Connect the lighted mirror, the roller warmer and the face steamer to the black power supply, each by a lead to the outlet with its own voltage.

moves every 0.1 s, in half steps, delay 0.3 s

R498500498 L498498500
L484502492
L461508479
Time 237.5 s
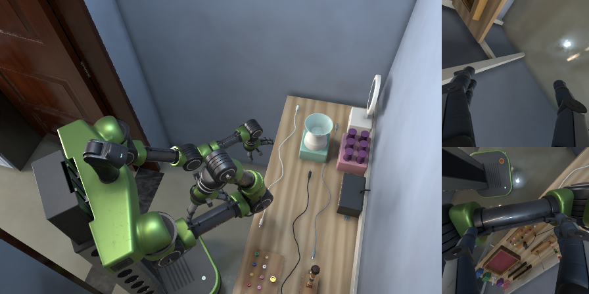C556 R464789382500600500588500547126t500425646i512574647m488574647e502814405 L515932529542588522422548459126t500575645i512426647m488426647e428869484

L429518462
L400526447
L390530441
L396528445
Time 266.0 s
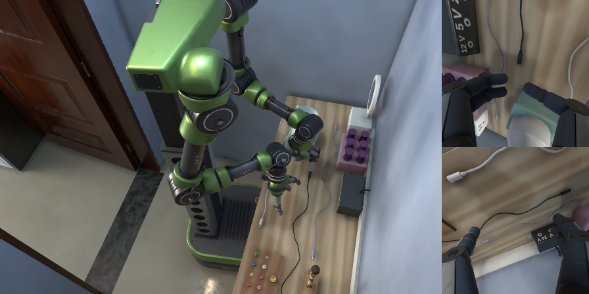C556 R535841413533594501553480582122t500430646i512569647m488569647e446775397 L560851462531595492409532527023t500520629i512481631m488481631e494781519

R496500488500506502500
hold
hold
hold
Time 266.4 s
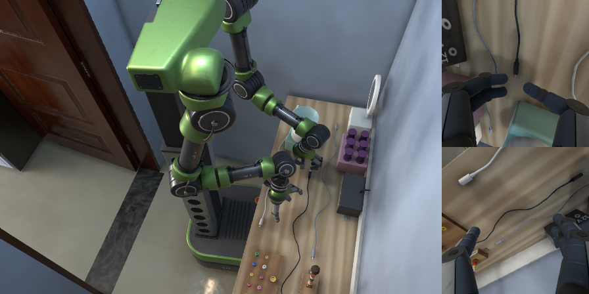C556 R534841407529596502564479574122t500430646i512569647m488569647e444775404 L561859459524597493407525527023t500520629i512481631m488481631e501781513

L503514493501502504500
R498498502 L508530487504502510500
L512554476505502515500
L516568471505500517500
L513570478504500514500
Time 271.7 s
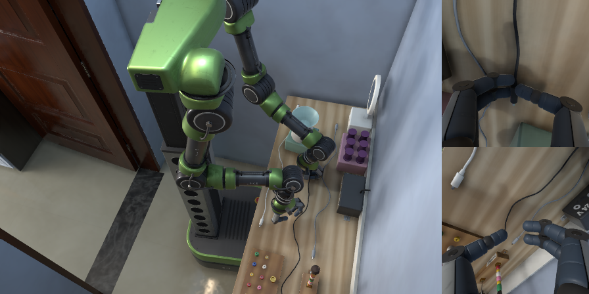C556 R536847397528596498585476546023t500480629i512519630m488519630e450778412 L564869454520598494406521528002t500508623i512491630m488488631e510779505

R508522464508538501500 L532362521491498467500
R508522464506538501500 L533362529490498465500
R508522464506538501500 L533364539490500461500
R506520465506538501500 L534368549489500459500
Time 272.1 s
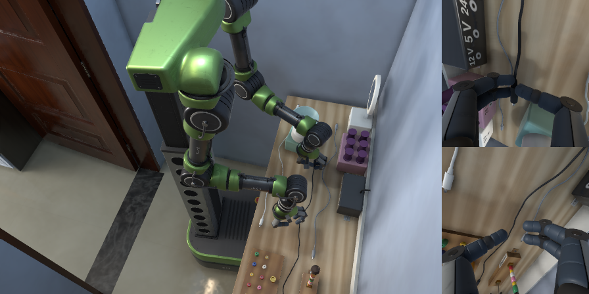C556 R537850391527596496593474527023t500480629i512519630m488519630e455779414 L568850455534593490411536527002t500509623i512491630m488489631e501781513

R506520465506538501500 L534374561489500459500
R506520465506538501500 L538384573489500459500
R508520464506538499500 L541398589490500463500
R507520466506536499500 L545416602491500469500
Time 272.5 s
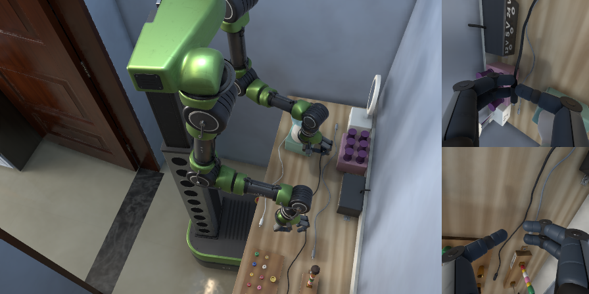C556 R539854385526596495596474507023t500480629i512519630m488519630e460780415 L574829459551585485419553524002t500509623i512491630m488489631e494781519

R507518468506532499500 L545438618494498477500
R506516473506528501500 L547460626495498485500
R504514477504524501500 L544480633498498490500
R503512479504522501500 L541494631
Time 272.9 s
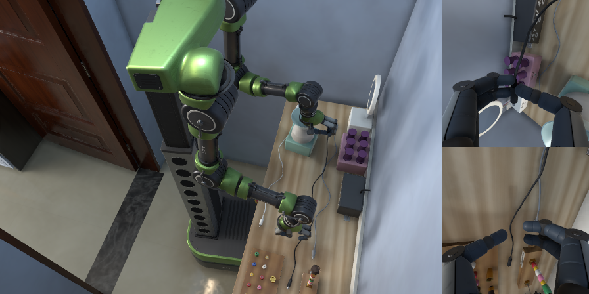C556 R540857380525597493596475487023t500480629i512519630m488519630e466781415 L580813471566572480431569521002t500509623i512491630m488489631e485781525

L535500618
R501504492 L527502595
L518502562
hold
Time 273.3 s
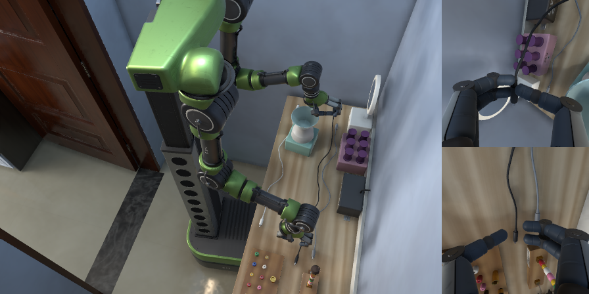C556 R541859376523597493593476473023t500480629i512519630m488519630e470781414 L588808491571567479435574519002t500509623i512491630m488489631e480780523

L502500514
hold
hold
hold
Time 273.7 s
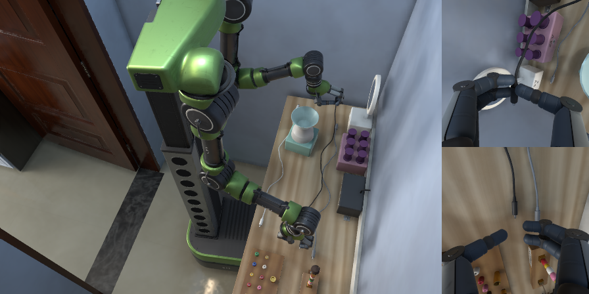C556 R542860375523597493592476470023t500480629i512519630m488519630e471781413 L592808502571567479436574519002t500509623i512491630m488489631e480780521

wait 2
R508510511501502504500
R518524523503506508500
R532544537504508514500
R540558546507510517500
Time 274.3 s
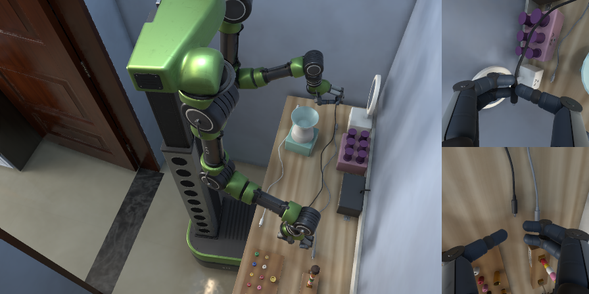C556 R542860375523597493592476470023t500480629i512519630m488519630e471781413 L592808503571567479436574519002t500509623i512491630m488489631e481780521

R534564537
R520562525504506510500
R506552511
R501542506
